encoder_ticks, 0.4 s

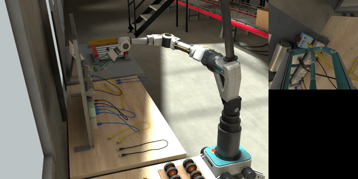R joints 124 61 -111 65 -84 38 4, 873 -484 212, 83 -1 -56, -56 0 -83, 4, tips 0 -8 198, 8 3 199, -7 2 199. Torso joints 212. Base. Camera 1006 1560 986, -18 -88 -43, -97 23 -7
3457,2739,783,2783,1093,2483,2097,4,0,-8,198,8,3,199,-7,2,199,212,0,0,2048

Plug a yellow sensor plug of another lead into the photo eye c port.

3458,2739,783,2784,1092,2484,2097,0,0,-8,198,2,2,197,-1,0,197,212,0,0,2048
